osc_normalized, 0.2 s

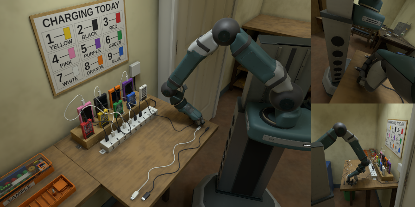R -18 -318 -5, -31 22 -93, 57 82 0, 0, tips 18 36 105, 19 55 107, 6 43 70. Base. Camera 883 -324 749, -79 -18 -59, -23 97 0

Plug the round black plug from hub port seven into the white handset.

[0.000, 0.000, 0.000, 0.000, 0.000, 0.000, 0.99, 0.005, 0.008, 0.000, 0.000, 0.000, 0.000, 0.000, 0.000, -0.011, 0.000, 0.000, 0.000]
